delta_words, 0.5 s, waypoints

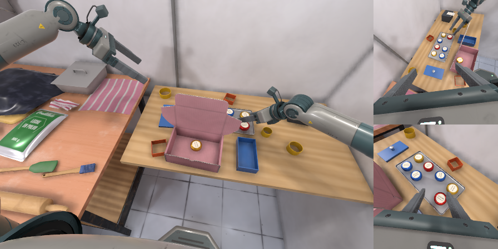R 294 602 525, -34 79 51, 87 6 48, 70. L -180 356 557, 61 77 21, 33 0 -94, 128. Base. Head 10 51. Camera 705, 0 78 63, 100 0 0

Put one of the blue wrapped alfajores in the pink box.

R left 38 down 1 away 96 tipaway 5 ccw 1 tipright 2 L left 1 tipaway 0 B500500500
